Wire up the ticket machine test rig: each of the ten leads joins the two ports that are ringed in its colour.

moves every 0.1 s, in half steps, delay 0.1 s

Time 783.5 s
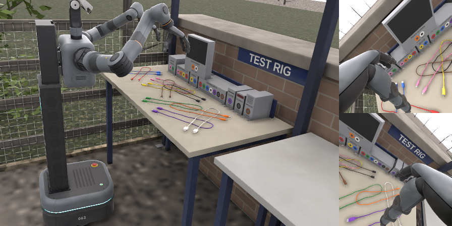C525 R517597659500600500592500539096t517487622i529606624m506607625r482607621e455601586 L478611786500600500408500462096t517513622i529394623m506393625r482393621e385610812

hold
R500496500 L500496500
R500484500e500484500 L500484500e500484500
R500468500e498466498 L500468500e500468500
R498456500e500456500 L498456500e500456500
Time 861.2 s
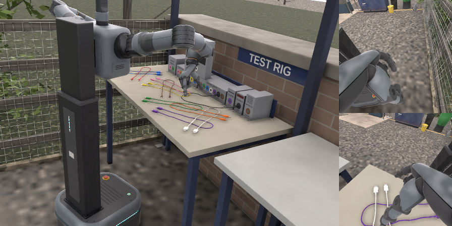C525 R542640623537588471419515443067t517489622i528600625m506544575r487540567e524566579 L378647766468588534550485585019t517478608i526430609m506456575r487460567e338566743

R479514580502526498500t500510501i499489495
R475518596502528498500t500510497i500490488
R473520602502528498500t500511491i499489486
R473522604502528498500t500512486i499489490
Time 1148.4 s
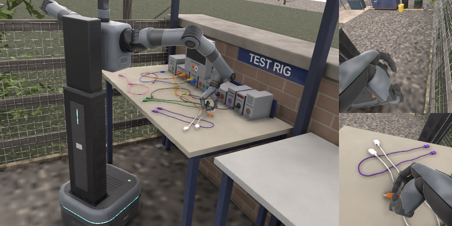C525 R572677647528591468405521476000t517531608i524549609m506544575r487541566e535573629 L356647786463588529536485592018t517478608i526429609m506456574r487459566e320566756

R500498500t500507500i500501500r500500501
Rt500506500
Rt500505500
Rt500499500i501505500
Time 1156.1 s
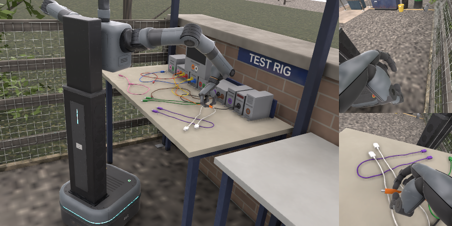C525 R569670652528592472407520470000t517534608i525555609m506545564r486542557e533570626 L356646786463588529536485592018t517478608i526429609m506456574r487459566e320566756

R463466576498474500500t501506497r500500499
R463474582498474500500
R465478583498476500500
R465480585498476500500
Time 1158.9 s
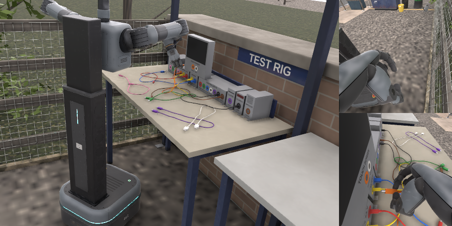C525 R535653771542588524514520403000t517535607i525555609m506545564r486542556e526576706 L356647786463588529536485592018t517478608i526429609m506456574r487459566e320566756

R523504472t502505498i500495497r500501500
R512502485
R502502496
hold
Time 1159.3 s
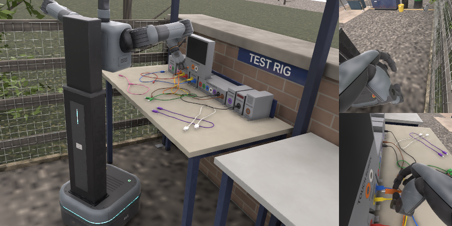C525 R540654766542587524514520403000t517534608i525555609m506545563r486543556e529576702 L356647786463588529536485592018t517478608i526429609m506456574r487459566e320566756

hold
R510502503
R517502506500498498500
R519502506
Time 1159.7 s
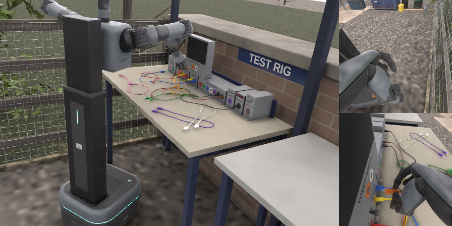C525 R541655766542588524514520403000t517534608i525555609m506545563r486543556e528576703 L356647786463588529536485592018t517478608i526429609m506456574r487459566e320566756

R519502508
R517502508500498500500
R513502505
R511504505
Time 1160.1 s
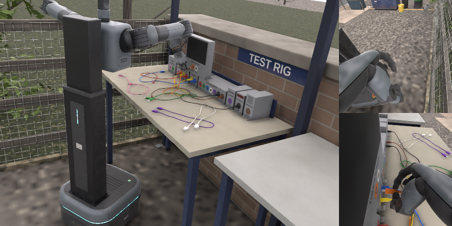C525 R545655768542587525516520403000t517534608i525555609m506545563r486543556e528577703 L356647786463588529536485592018t517478608i526429609m506456574r487459566e320566756

R508504503
R506504503
R506504503
R504502500
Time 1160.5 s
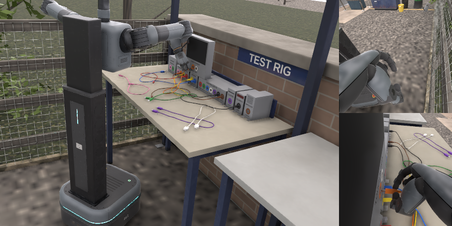C525 R547656769542587525516520403000t517534608i525555609m506545563r486543556e528578704 L356647786463588529536485592018t517478608i526429609m506456574r487459566e320566756

R504498500
R504496502t502506497i499493496
R504492504t502507497i499492496
R502492504t503508496i500491495
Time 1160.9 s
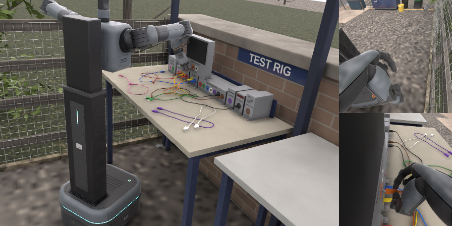C525 R547656769542587525516520403000t516534607i525555609m506545563r486543556e528578704 L356647786463588529536485592018t517478608i526429609m506456574r487459566e320566756

R502492504t503509496
R504496502t503511496i499490494
R506500499
R508504499
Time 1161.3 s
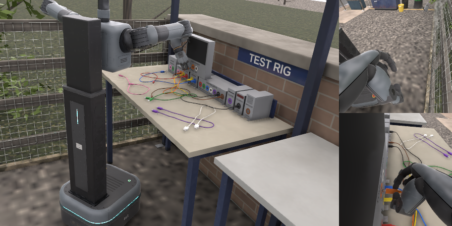C525 R547655769542587525516520403000t516535607i525555609m506545563r486543556e528577704 L356647786463588529536485592018t517478608i526429609m506456574r487459566e320566756

R506506501t504510495i499489493
R506504505
R503500506
R506498505
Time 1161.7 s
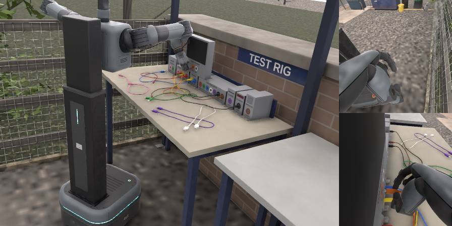C525 R547656769542587525516520403000t516536607i525555609m506545563r486543556e528578704 L356647786463588529536485592018t517478608i526429609m506456574r487459566e320566756

hold
R508498501
hold
hold
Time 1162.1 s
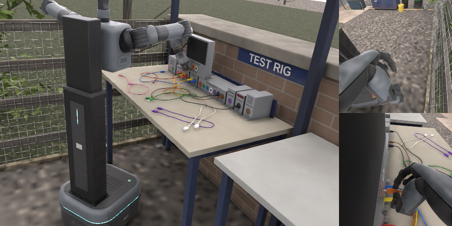C525 R547656769542587525516520403000t516536607i525555609m506545563r486543556e527578704 L356647786463588529536485592018t517478608i526429609m506456574r487459566e320566756

hold
hold
hold
R502498500
R496498498
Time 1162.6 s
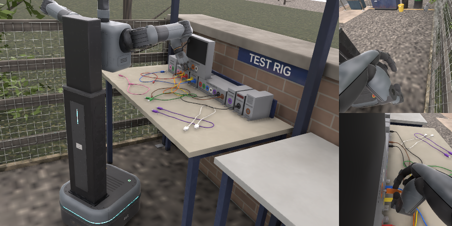C525 R547655769542587525516520403000t516535607i525555609m506545563r486543556e528578704 L356647786463588529536485592018t517478608i526429609m506456574r487459566e320566756

R492500495
R490500495t504508496i499491494
R490498495t503505498i499493496
R492498495t503504499i499494497
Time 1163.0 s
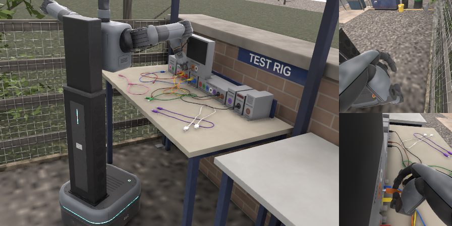C525 R545655768542587525516520403000t517535607i525555609m506545563r486543556e528577703 L356647786463588529536485592018t517478608i526429609m506456574r487459566e320566756

R496500498
hold
R500500500t502505498
hold
